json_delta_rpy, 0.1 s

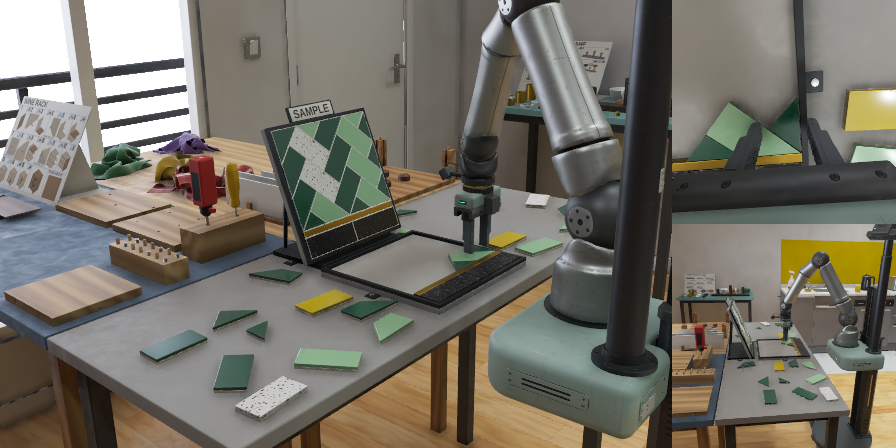R 388 -195 34, 0 0 -100, -2 -100 0, 50. Base. Camera -408 1122 581, 64 -70 -31, -74 -67 -3

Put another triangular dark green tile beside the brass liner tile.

{"arm": {"position": {"x": 0.0, "y": 0.0, "z": 7.0}}}
